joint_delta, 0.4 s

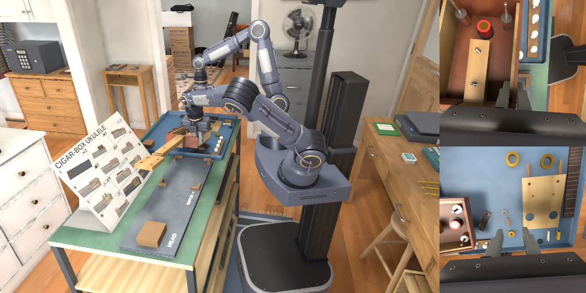R joints 1 12 -21 100 -16 63 5, 389 -374 1028, 0 0 -100, -34 -94 0, 35. L joints -15 52 34 84 -34 64 -55, 428 -85 980, -7 -19 -98, -91 41 -1, 12. Torso joints 521. Base. Camera 479 1031 1606, -11 -85 -51, -99 14 -2

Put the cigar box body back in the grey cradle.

R500500500500500499500500 L623465534566515458445488 B500500500
